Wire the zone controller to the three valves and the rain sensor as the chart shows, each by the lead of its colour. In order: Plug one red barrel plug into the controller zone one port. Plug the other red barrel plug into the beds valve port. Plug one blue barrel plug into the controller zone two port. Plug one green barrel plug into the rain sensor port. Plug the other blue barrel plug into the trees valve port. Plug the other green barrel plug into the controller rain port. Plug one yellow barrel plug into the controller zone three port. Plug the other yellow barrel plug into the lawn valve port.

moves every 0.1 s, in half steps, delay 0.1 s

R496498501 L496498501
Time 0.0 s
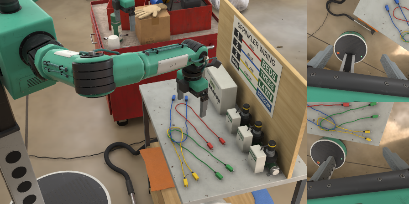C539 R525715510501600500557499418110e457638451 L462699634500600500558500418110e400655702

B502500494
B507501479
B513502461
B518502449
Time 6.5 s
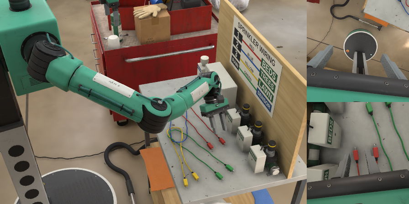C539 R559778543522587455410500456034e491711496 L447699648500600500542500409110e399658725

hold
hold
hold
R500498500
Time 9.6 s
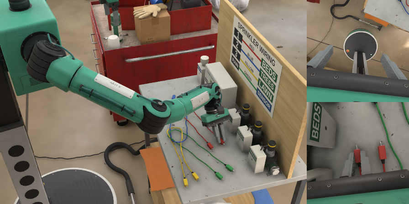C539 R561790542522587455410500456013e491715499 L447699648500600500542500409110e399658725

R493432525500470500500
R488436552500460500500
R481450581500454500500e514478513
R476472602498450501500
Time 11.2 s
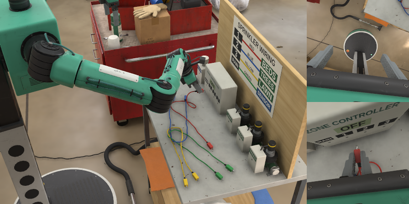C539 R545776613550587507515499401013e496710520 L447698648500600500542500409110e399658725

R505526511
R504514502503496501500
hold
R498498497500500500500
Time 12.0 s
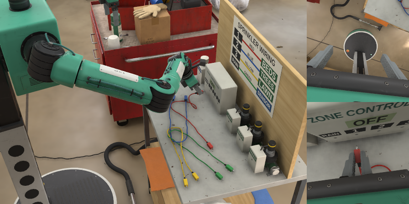C539 R546782617548587512524500403013e495712523 L447699648500600500542500409110e399658725

R501498497
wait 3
R502496499
R506496498
R509496499
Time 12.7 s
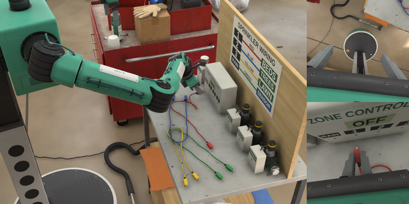C539 R546782616548587512524500403013e495712523 L447698648500600500542500409110e399658725

R509496499
R509496499
R510496500
R510496500
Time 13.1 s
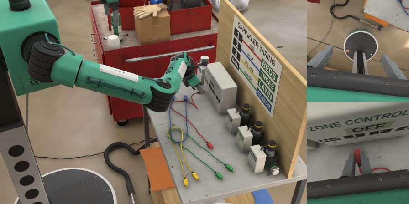C539 R549782616548587512524500403013e496712523 L447698648500600500542500409110e399658725

R510496500
R510496500
R510498500
R508498502
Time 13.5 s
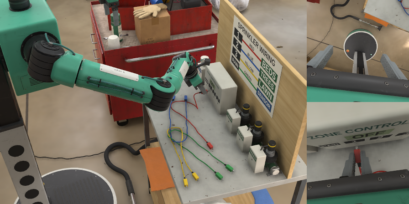C539 R551781617548587512524500403013e496712525 L447698648500600500542500409110e399658725

R509498503
R511498502
R513498501
R516498501
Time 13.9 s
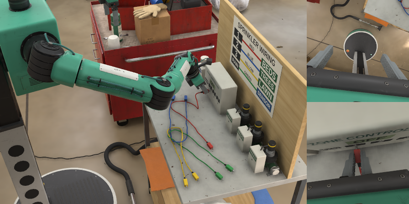C539 R553781617548587511524500403013e496711526 L446698648500600500542500409110e399658725

R518498502
R522498504
R522498504
R500500500500500500500
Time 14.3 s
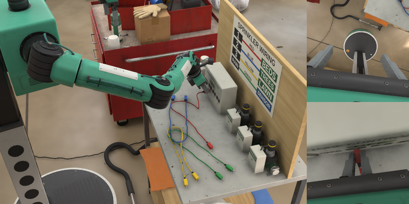C539 R554781618547588511524500403013e496711527 L446698648500600500542500409110e399658725

R501498497501500497500
hold
R502498499
hold
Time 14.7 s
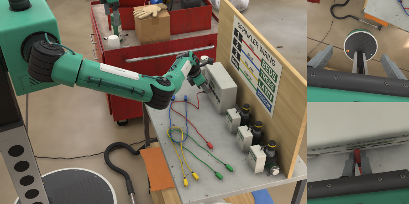C539 R554781618548587511524499403013e496712527 L447699648500600500542500409110e399658725

hold
R499498498502500499500
R495498496
hold
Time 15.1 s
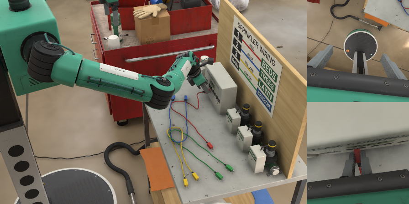C539 R554781618548587511524499403013e496712527 L447698648500600500542500409110e399658725

hold
R493496497500500500500
hold
hold
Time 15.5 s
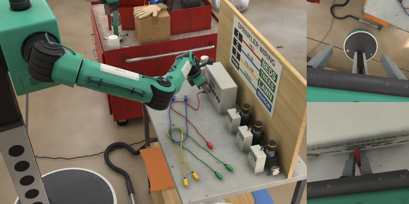C539 R554781618548587512524500403013e496712526 L447699648500600500542500409110e399658725

R496496498500500500500
hold
hold
hold
R496496498500500500521
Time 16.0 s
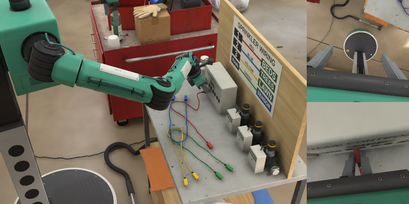C539 R554781617548587512524500403013e496712526 L447698648500600500542500409110e399658725

hold
hold
R499498498
R499498498
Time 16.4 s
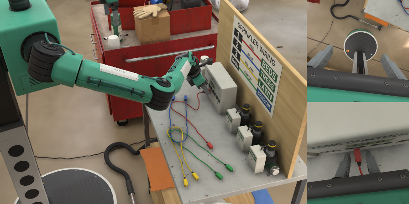C539 R554781617548587512524500403034e496712526 L446698648500600500542500409110e399658725

R491486497
R480470492500502500500
R475456474500512500500
R474454452500524500500
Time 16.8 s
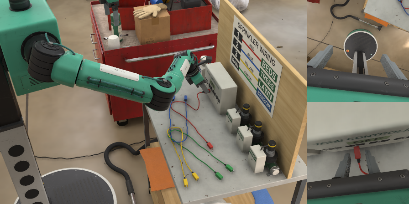C539 R552777616548587512523500403034e496711524 L447699648500600500542500409110e399658725

R482464428500538500500
R490480408500546500500e498496455
R496494396498552501500e496496452
R500500391498552501500e493502454
